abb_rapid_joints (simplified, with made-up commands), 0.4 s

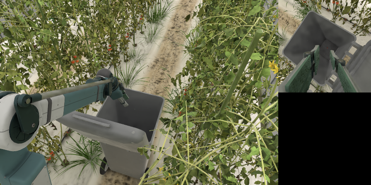R joints -5 16 129 -14 74 65, 809 -3 1105, 30 -21 -93, -82 -55 -15, 36. Torso joints 215. Camera 44 -341 2098, 65 20 -74, 31 -95 1
MoveAbsJ [-5.0,16.2,129.1,-14.0,73.6,64.9], v10, fine, tool0;
g_MoveTo 35.8;
Set_torso [215.2];

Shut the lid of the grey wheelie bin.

MoveAbsJ [-5.7,4.8,120.0,-12.1,73.4,72.8], v300, fine, tool0;
